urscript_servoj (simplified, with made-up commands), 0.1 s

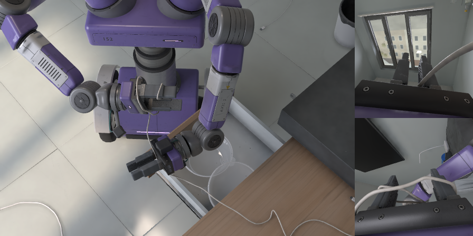R joints 22 59 44 96 65 45 139, 506 123 435, 7 99 13, -14 14 -98, 66. L joints 8 65 -3 85 -77 -66 5, 624 19 261, 52 -85 0, 82 50 27, 22. Torso joints 173. Camera 1111 191 1410, -49 -5 -87, -6 100 -3
right: servoj([0.3782, 1.0295, 0.7636, 1.6775, 1.1423, 0.7907, 2.4299])
right: rq_move(76)
left: servoj([0.1481, 1.1391, -0.0510, 1.4848, -1.3463, -1.1543, 0.0798])
left: rq_move(195)
set_torso([0.173])

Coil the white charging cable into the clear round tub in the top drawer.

right: servoj([0.4004, 0.9764, 0.8196, 1.7249, 1.1074, 0.6410, 2.0808])
left: servoj([0.1492, 1.1418, -0.0512, 1.4822, -1.3468, -1.1553, 0.0797])
